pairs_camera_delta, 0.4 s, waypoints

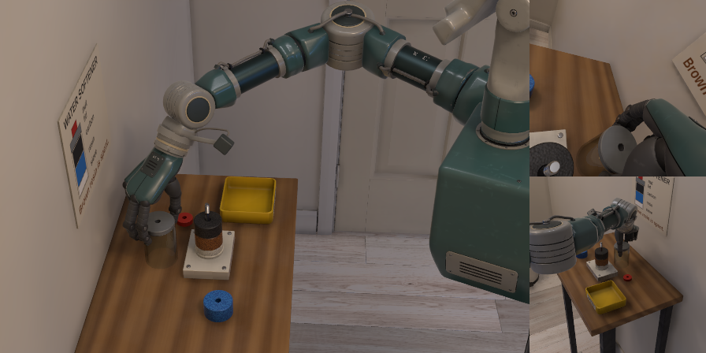R -185 88 1411, 1 80 60, -67 45 -59, 51, tips 15 13 124, 24 80 125, 6 79 125, -10 43 56, -22 42 50. Base. Camera 985, 0 -80 -60

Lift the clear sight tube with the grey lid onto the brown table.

position x=+0 y=+0 z=+1 grip=+4 thumb thumb_x=+0 thumb_y=-1 thumb_z=+0 index index_x=+0 index_y=+2 index_z=+0 middle middle_x=+0 middle_y=+2 middle_z=+0 ring ring_x=+0 ring_y=-1 ring_z=+0 little little_x=+1 little_y=-1 little_z=+0 | base forward=+0 left=+0 turn_left=+0.0
